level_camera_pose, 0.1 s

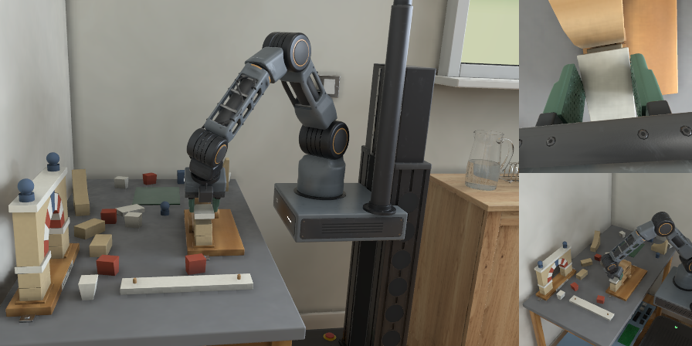R -122 393 1176, -9 87 49, 98 0 17, 47. Base. Camera 510, 1 25 97, 100 -5 0
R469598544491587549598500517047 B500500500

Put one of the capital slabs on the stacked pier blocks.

R469600544491587549598500517037
